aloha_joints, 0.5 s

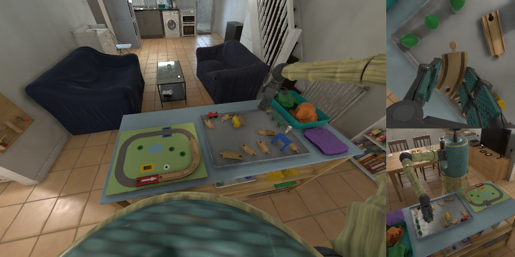R joints 119 42 40 80 -62 -67 -29, 865 -408 127, 1 -1 -100, -79 62 -1, 43. Torso joints 573. Base. Camera 129 6 661, 68 6 -73, 9 -100 0
[2.074, 0.726, 0.698, 1.390, -1.084, -1.164, -0.504, 0.38, 0.573, 0.000, 0.000, 0.000]

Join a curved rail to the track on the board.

[2.082, 0.717, 0.749, 1.549, -1.147, -1.140, -0.796, 0.30, 0.573, 0.000, 0.000, 0.000]
